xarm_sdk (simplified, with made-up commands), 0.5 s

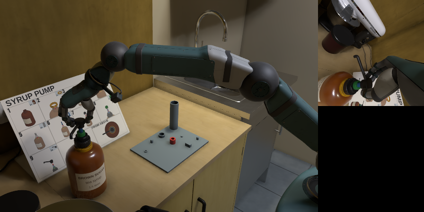R 656 427 1063, 25 -15 -96, 55 83 2, 27, tips 15 24 124, 24 66 125, 7 65 125. Camera -4 781 1500, 61 -64 -48, -72 -69 0
arm.set_servo_cartesian([656.0, 427.2, 1063.4, 179.0, 17.1, 146.3])
arm.set_gripper_position(240)
arm.move_thumb(14.9, 23.6, 124.3)
arm.move_index(24.3, 66.1, 125.1)
arm.move_middle(6.6, 65.4, 125.2)

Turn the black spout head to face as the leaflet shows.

arm.set_servo_cartesian([658.2, 425.5, 1062.9, 179.4, -2.9, 120.0])
arm.set_gripper_position(94)
arm.move_thumb(14.9, 28.8, 124.1)
arm.move_index(23.3, 64.1, 124.1)
arm.move_middle(6.4, 63.2, 124.8)
